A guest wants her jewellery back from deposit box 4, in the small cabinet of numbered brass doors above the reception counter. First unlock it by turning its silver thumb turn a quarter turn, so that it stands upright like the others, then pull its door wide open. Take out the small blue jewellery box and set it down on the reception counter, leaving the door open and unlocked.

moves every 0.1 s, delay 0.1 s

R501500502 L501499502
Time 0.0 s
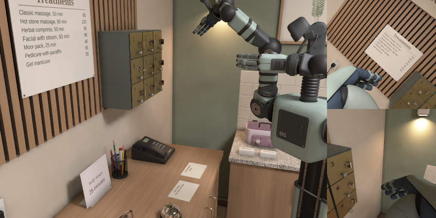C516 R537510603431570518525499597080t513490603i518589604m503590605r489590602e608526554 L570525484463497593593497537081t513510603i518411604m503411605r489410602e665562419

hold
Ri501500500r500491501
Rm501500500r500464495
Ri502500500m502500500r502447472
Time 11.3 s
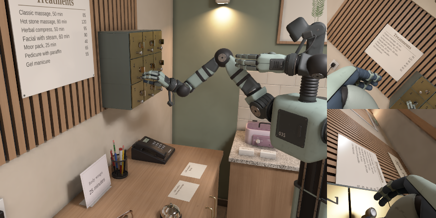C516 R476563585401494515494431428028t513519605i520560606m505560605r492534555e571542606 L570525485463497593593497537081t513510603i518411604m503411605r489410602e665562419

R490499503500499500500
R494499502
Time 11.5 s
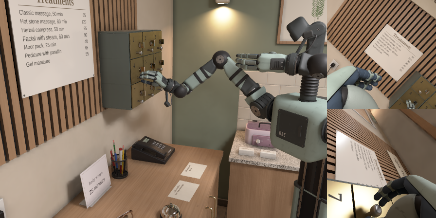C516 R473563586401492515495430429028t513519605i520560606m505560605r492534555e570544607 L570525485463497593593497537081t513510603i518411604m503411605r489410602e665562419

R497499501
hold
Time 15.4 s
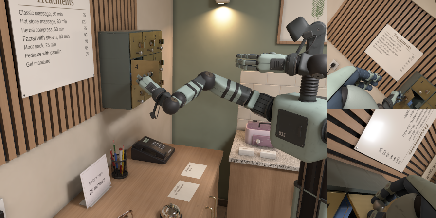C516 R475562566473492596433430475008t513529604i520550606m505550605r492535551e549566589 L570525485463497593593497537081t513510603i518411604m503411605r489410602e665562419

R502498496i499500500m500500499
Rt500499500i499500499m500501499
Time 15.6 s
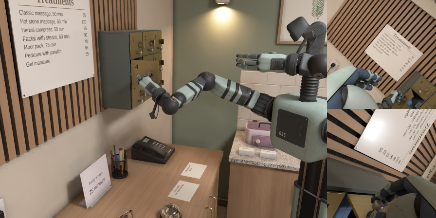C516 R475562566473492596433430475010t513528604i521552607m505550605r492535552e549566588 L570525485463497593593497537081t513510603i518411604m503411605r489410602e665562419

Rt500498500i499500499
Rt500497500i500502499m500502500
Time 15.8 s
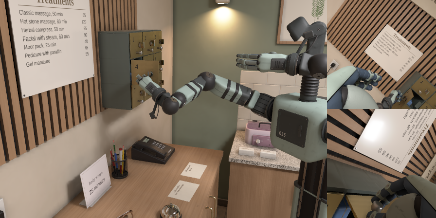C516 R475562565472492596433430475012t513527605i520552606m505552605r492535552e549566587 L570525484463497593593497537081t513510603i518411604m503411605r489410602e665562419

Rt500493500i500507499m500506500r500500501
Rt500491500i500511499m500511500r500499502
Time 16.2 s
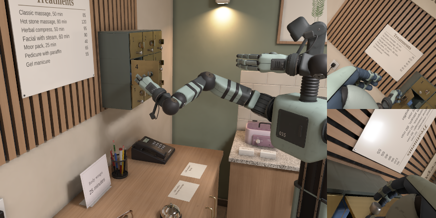C516 R475562564472492596433430474028t513519605i520561605m505560605r492534553e549566587 L570525484463497593593497537081t513510603i518411604m503411605r489410602e665562419

Rt500498500m500501500
Ri500499500r500500501
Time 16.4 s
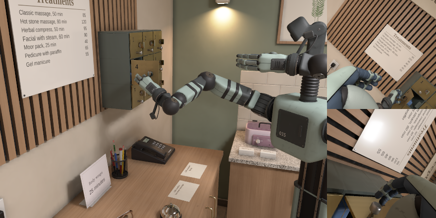C516 R475562565472492596433430474033t513517605i520563605m506563605r492534555e549566587 L570525484463497593593497537081t513510603i518411604m503411605r489410602e665562419

hold
R502499498500497499500
R503500495500493498500
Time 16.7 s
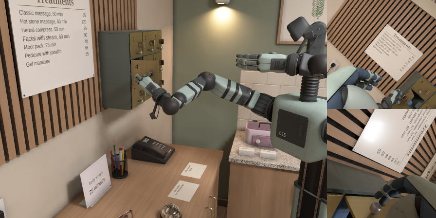C516 R475562565472492596433430474033t513516605i520563605m506563605r492534555e549566587 L570525484463497593593497537081t513510603i518411604m503411605r489410602e665562419

R504500491501486496500
R505500486502480494500
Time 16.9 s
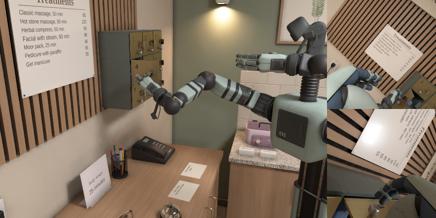C516 R475562563467492594434431471033t513516605i520562605m506563605r492534555e550565589 L570525484463497593593497537081t513510603i518411604m503411605r489410602e665562419

R509499485502475493500
R512498485502472493500
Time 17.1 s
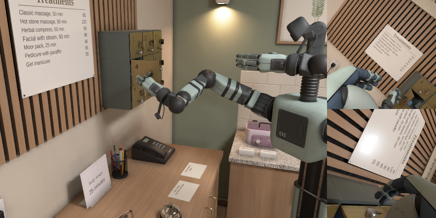C516 R475562560453493588436434461033t513516605i520562605m506563605r492534555e551564593 L570525484463497593593497537081t513510603i518411604m503411605r489410602e665562419

R515496488502471493500
R518495491502470494500t500498500i500502500m500502500
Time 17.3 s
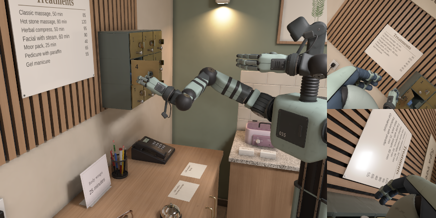C516 R477562556436494576442438447033t513516605i520562605m506563605r492534555e553562601 L570525484463497593593497537081t513510603i518411604m503411605r489410602e665562419

R523493495501470494500t500495500i500505500m500505500e517517549
R528491498501471493500t500491500i500508500m500508500
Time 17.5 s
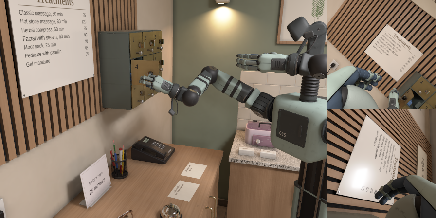C516 R480561553420497560453442434034t513516605i520563605m506563605r492534555e557562610 L570525484463497593593497537081t513510603i518411604m503411605r489410602e665562419

R532489506500472493500t500489500i500510500m500510500
R535489515499474493500t500489500i500511500m500511500
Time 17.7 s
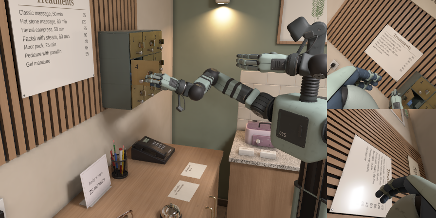C516 R485559551409501541465444425043t512512605i520567605m506567605r492534555e561569622 L570525484463497593593497537081t513510603i518411604m503411605r489410602e665562419

R536488523499479491500t500492500i500508500
R533488530500485489500
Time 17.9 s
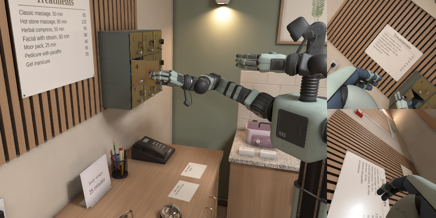C516 R492557553403505523478445419057t512505605i520574605m506574605r492534555e567576633 L570525484463497593593497537081t513510603i518411604m503411605r489410602e665562419

R525489536502492487500
R515489540503498486500
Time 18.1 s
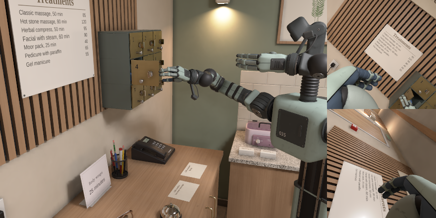C516 R499555559401513511484446417064t512501605i520578605m506578605r492534555e574580640 L570525485463497593593497537081t513510603i518411604m503411605r489410602e665562419

R502486541505505485500
R492483540506509484500
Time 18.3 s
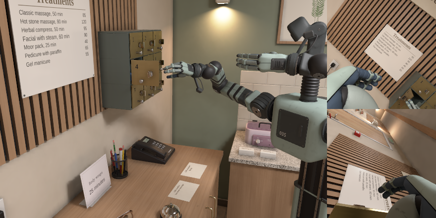C516 R503553568403522508481449416065t512500605i520578605m506578605r492534555e577582642 L571525485463497593593497537081t513510603i518411604m503411605r489410602e665562419

R486480536507512485500e493468486
R483480531506513486500
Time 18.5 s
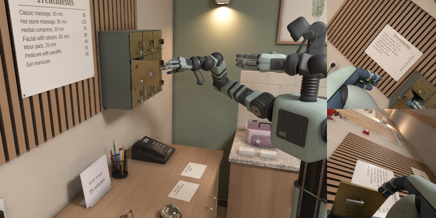C516 R501550577407533515471456415065t512500605i520578605m506578605r492534555e577578641 L570525485463497593593497537081t513510603i518411604m503411605r489410602e664562419

R486485520505510490500
R491488512503506494500
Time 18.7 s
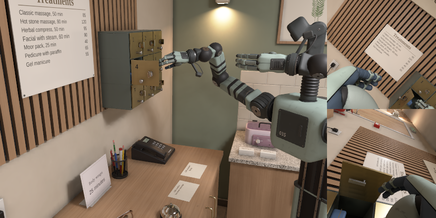C516 R497546584413542525459463417065t512500605i520578605m506578605r492534555e576570638 L570525485463497593593497537081t513510603i518411604m503411605r489410602e664562419

R496494506502503497500
hold
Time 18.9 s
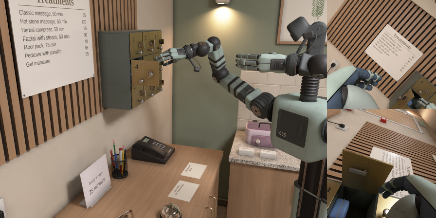C516 R495544587416546530453468418065t512500605i520578605m506578605r492534555e575566635 L570525484463497593593497537081t513510603i518411604m503411605r489410602e665562419

R501499501
hold
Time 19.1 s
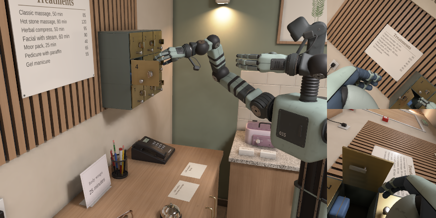C516 R495543588417546531452469418065t512500605i520578605m506578605r492534555e575565635 L570525484463497593593497537081t513510603i518411604m503411605r489410602e665562419

hold
Rt500499500i499502500m499496499
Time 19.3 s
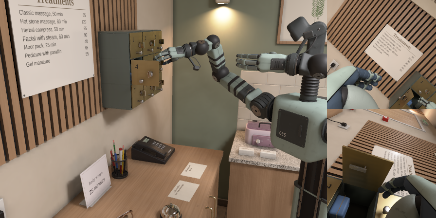C516 R495543588417546531452469418065t512500605i520578605m506578605r492534555e575565635 L570525485463497593593497537081t513510603i518411604m503411605r489410602e665562419

Rt500496500i497505500m499481493
Rt500492499i494508499m499463475
Rt500491499i494508499m500466463
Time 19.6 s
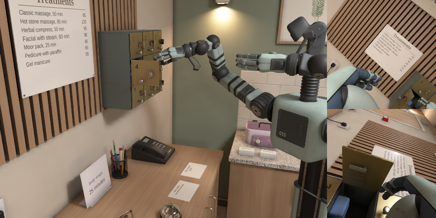C516 R495543588417546531452469418065t512499605i519581605m505571603r492534555e575565635 L570525484463497593593497537081t513510603i518411604m503411605r489410602e665562419

Rm501481467
hold
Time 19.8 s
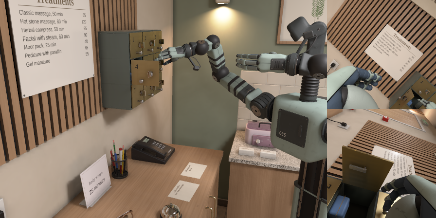C516 R495543588417546531452469418059t512492604i514587604m504542581r492534555e575565635 L570525484463497593593497537081t513510603i518411604m503411605r489410602e665562419

hold
hold
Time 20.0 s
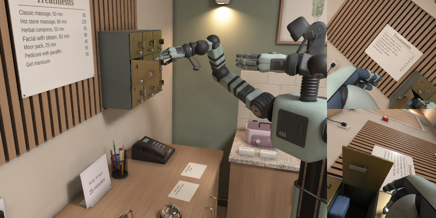C516 R495543588417546531452469418060t512490603i513589604m505537564r492534555e575565635 L570525484463497593593497537081t513510603i518411604m503411605r489410602e665562419

hold
hold
R498501500500501500500t500503501i500497501
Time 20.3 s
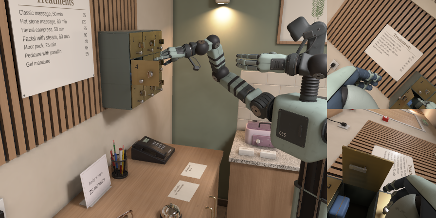C516 R495543588417546531452469418060t512490603i513589604m505537563r492534555e575565635 L570525484463497593593497537081t513510603i518411604m503411605r489410602e665562419

R492504501500501499500
R483508501500501498500i500497501
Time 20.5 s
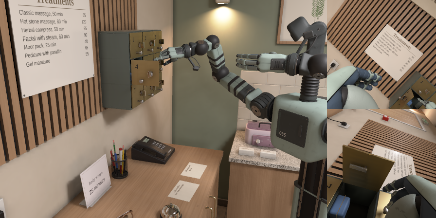C516 R494544588417546532451469418058t512491604i513587604m505537563r492534555e575565634 L570525485463497593593497537081t513510603i518411604m503411605r489410602e665562419

R476512501500501498500
R474514501501501498500
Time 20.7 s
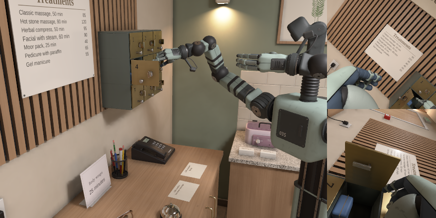C516 R489546588418548532450470419056t512492604i513586605m505537563r492534555e574565634 L570525484463497593593497537081t513510603i518411604m503411605r489410602e665562419

R474514502501501498500
R475513502500501498500
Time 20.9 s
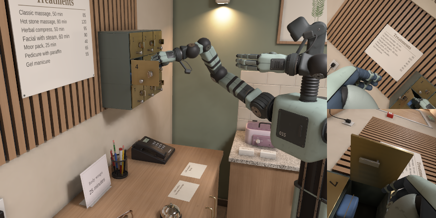C516 R483550589419549533449471419056t512493604i513585605m505537563r492534555e572565633 L570525484463497593593497537081t513510603i518411604m503411605r489410602e665562419

R478512501500501498500
R480510501501501499500
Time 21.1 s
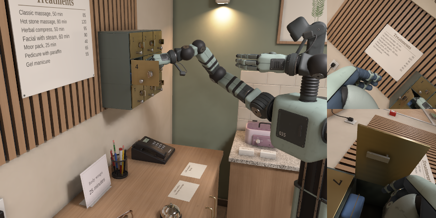C516 R477553589421550534448472419056t512493604i513585605m505537563r492534555e571565631 L570525485463497593593497537081t513510603i518411604m503411605r489410602e665562419

R482508501501501499500
R484508501500501499500
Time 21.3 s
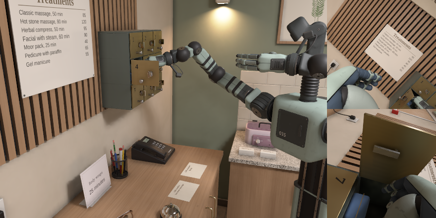C516 R473555590421551535447474420056t512493604i513585605m505537563r492534555e569565630 L570525485463497593593497537081t513510603i518411604m503411605r489410602e665562419

R486506502500500499500
R487506503500500499500
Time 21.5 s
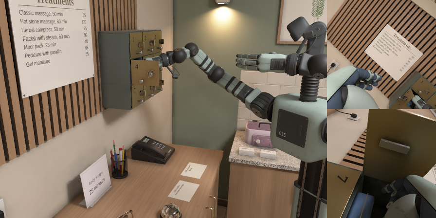C516 R469557590422552536446474420056t512493604i513585605m505537563r492534555e568565628 L570525484463497593593497537081t513510603i518411604m503411605r489410602e665562419

R488504502500500499500
R490504502501500499500
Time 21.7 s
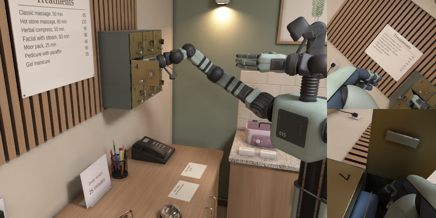C516 R466558591423553536446475420056t512493604i513585605m505537563r492534555e567565627 L570525485463497593593497537081t513510603i518411604m503411605r489410602e665562419

R492503502501500499500t501502500i500497500
R495502501t501505500i500494500
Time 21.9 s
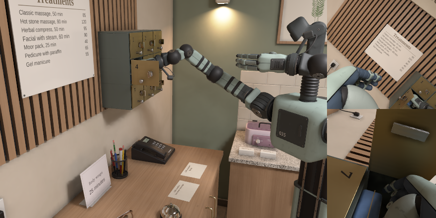C516 R463559591423553536445476420055t512493604i513585605m505537563r492534555e566564625 L570525485463497593593497537081t513510603i518411604m503411605r489410602e665562419

R498500501t500505500
Rt500505501i500495501m500500499
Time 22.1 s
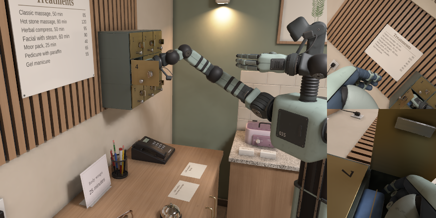C516 R462560591424553536445476420049t513496604i513580605m505537563r492534555e565564624 L570525484463497593593497537081t513510603i518411604m503411605r489410602e665562419

Rt500502500i499500500
Ri500501500
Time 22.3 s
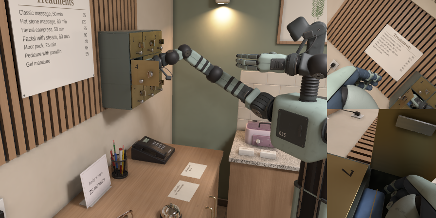C516 R462560591424553536445476420046t513499605i513578606m505537562r492534555e565564624 L570525485463497593593497537081t513510603i518411604m503411605r489410602e665562419

R501499500
hold
Rt500501500i500498500
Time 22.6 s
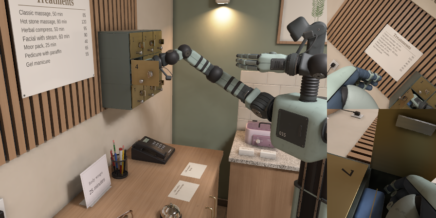C516 R462560591424553536445476420046t513499605i513580605m505537562r492534555e565564624 L570525485463497593593497537081t513510603i518411604m503411605r489410602e665562419

Rt500505500i500495500
Rt500508500i500492500
Rt500510500i500490500
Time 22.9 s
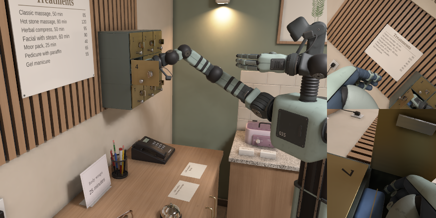C516 R462560591424553536445476420043t513501605i513577605m505537562r492534555e565564624 L570525484463497593593497537081t513510603i518411604m503411605r489410602e665562419

Rt500511500i500489500
Rt500502500i500497500
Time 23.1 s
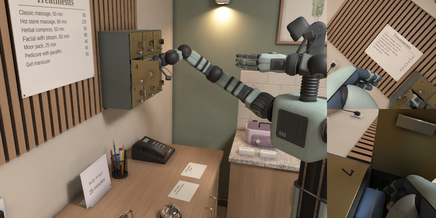C516 R462560591424553536445476420035t513507605i513571605m505537562r492534555e565564624 L570525485463497593593497537081t513510603i518411604m503411605r489410602e665562419

Rt500509499i501490499m500500499r500500499
Rt501518498i502481498m500500497r500500497
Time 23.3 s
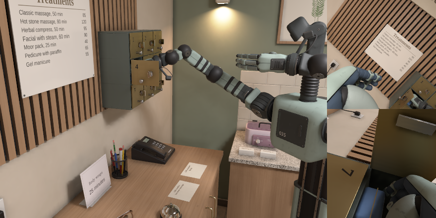C516 R462560591424553536445476420032t513508605i513570605m505537562r492534555e565564624 L570525484463497593593497537081t513510603i518411604m503411605r489410602e665562419

Rt501522497i502478496
R502498500t502524496i502476495m500500497r500500498
R503497500t502525496m500500497r500500498
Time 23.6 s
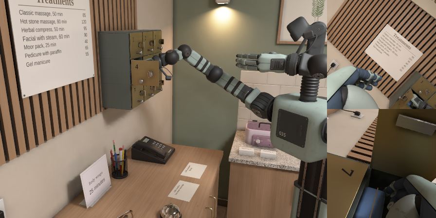C516 R462560591424553536445476420031t513509604i513568605m505537560r492534553e565564624 L570525484463497593593497537081t513510603i518411604m503411605r489410602e665562419

R506496499r500500498
R510494497m500500497r500500498
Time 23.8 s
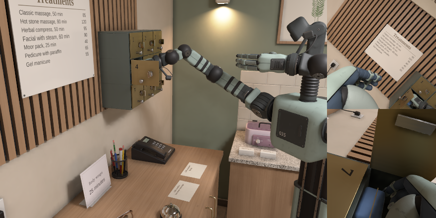C516 R462559592424553536445476420031t513509605i513568605m505537558r492534552e565564624 L570525485463497593593497537081t513510603i518411604m503411605r489410602e665562419

R515494496
R520494495m500500498r500501498
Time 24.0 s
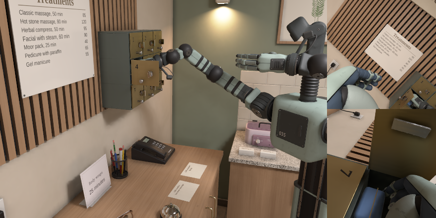C516 R463559591424553536445476420031t513509605i513568605m505537556r492534550e566564625 L570525485463497593593497537081t513510603i518411604m503411605r489410602e665562419

R525496494e504504507
R530496493m500501498r500501498e505505508
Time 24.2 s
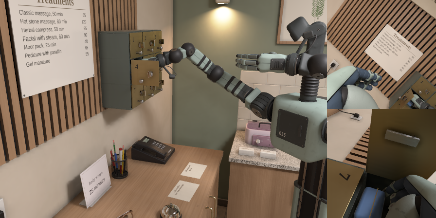C516 R467558590423553536445476420030t513509605i513568605m505537555r492534550e567564626 L570525485463497593593497537081t513510603i518411604m503411605r489410602e665562419

R535499493
R538499491
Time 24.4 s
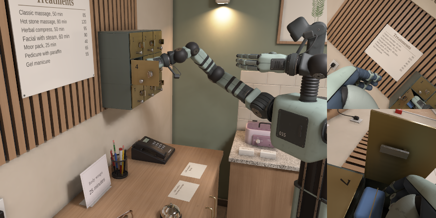C516 R473557588423553536445476420031t513509605i513568605m505537554r492535548e568565628 L570525484463497593593497537081t513510603i518411604m503411605r489410602e665562419

R540501491r500501499
R542505490500499499500
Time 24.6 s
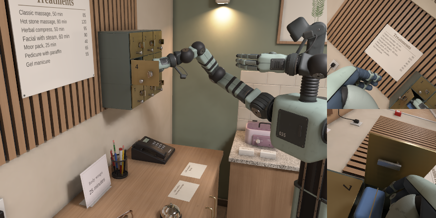C516 R481557587423553536446476420031t513509605i513568605m505538553r492535548e570566631 L570525485463497593593497537081t513510603i518411604m503411605r489410602e665562419

R539515491500495498500
R535525493499492497500
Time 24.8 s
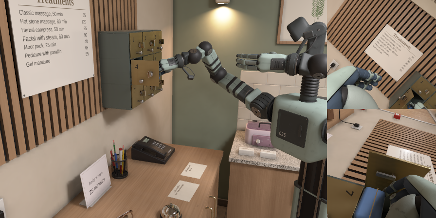C516 R490558584423553535446476419031t513509605i513568605m505538553r492536547e572567633 L570525485463497593593497537081t513510603i518411604m503411605r489410602e665562419

R526536496499489497500
R518544498499487496500
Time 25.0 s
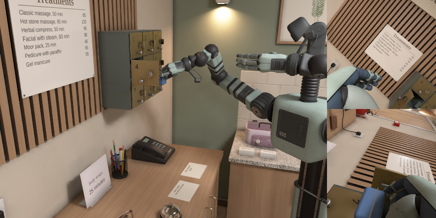C516 R497563582422555531451476416031t513509605i513568605m505538553r492536547e574571637 L570525484463497593593497537081t513510603i518411604m503411605r489410602e665562419

R510549498499487496500
R506550497499487497500
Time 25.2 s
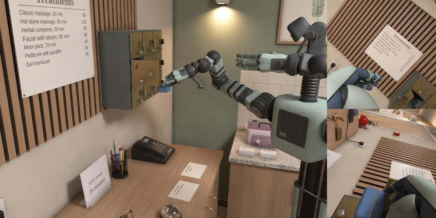C516 R501573582421557523458477412031t513509605i513568605m505538553r492536547e576579641 L570525484463497593593497537081t513510603i518411604m503411605r489410602e665562419

R503551496499488497500
R502551495499489497500
